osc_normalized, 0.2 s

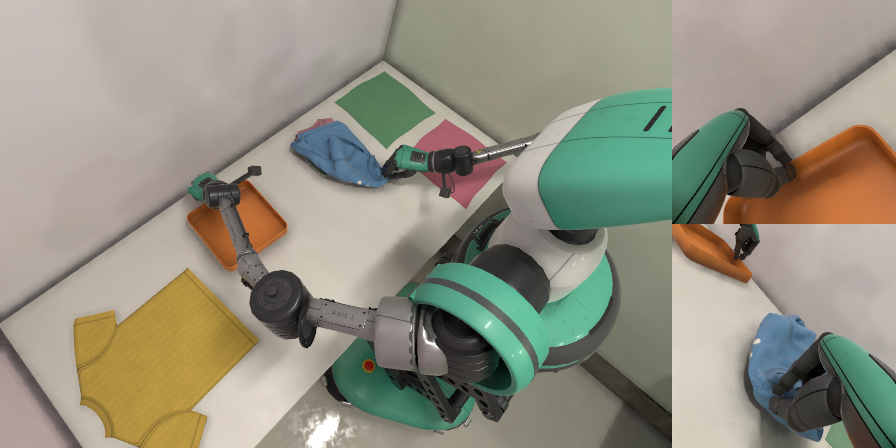R 417 -183 40, 39 16 -91, 78 47 41, 0, tips 15 35 124, 17 50 125, 6 45 63, -10 43 56, -22 42 51. L 690 229 36, 6 -7 -100, -100 5 -6, 0, tips 15 -44 124, 16 -56 125, 6 -45 62, -10 -43 56, -22 -42 51. Base. Camera 126 471 992, 26 -39 -88, -71 -69 10

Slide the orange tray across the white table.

[0.000, 0.000, 0.000, 0.000, 0.000, 0.000, 1.00, 0.000, 0.000, 0.000, 0.000, 0.000, 0.000, 0.000, 0.000, 0.000, 0.000, 0.000, 0.000, 0.000, 0.000, 0.000, 0.084, 0.002, 0.003, 0.000, 0.000, 0.000, 1.00, 0.000, 0.000, 0.000, 0.000, 0.000, 0.000, 0.000, 0.000, 0.000, 0.000, 0.000, 0.000, 0.000, 0.000, 0.000, 0.000, 0.000, 0.000]
